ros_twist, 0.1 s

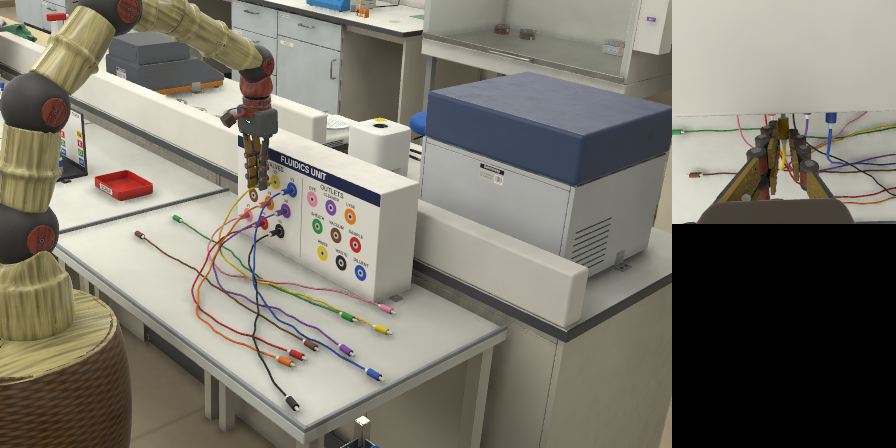R 643 101 194, 5 0 -100, 1 -100 0, 12. Base. Camera -499 -1369 889, 63 67 -39, 74 -67 4

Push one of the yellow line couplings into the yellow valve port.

twist: {linear: {x: 0.026, y: 0.001, z: 0.002}, angular: {x: 0.00, y: 0.00, z: 0.00}}
gripper: {position: 0.000}
cmd_vel: {linear: {x: 0.000, y: 0.000}, angular: {z: 0.00}}
